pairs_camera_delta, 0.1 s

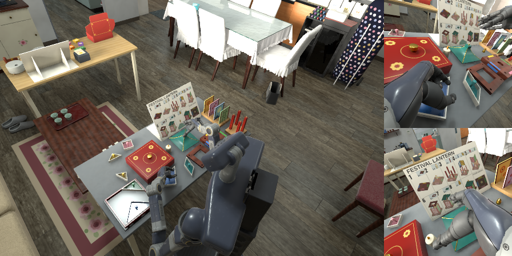R -51 6 1518, -80 42 43, -1 -72 69, 96, tips 15 -12 123, 21 106 124, 4 106 125, -13 107 122, -28 104 102. L -114 278 1426, 65 16 74, 50 64 -58, 12, tips 15 -27 124, 15 -66 126, 6 -43 74, -10 -40 66, -22 -39 60. Base. Camera 1315, 5 -69 -73

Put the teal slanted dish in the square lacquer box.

R: position x=+0 y=+0 z=+0 thumb thumb_x=+0 thumb_y=+0 thumb_z=+0 | L: position x=+35 y=-26 z=+28 rotation rx=-0.1 ry=+0.2 rz=+0.8 thumb thumb_x=+0 thumb_y=+0 thumb_z=+0 index index_x=+0 index_y=+0 index_z=+0 middle middle_x=+0 middle_y=+0 middle_z=+0 ring ring_x=+0 ring_y=+0 ring_z=-1 little little_x=+0 little_y=+0 little_z=+0 | base forward=+0 left=+0 turn_left=+0.0
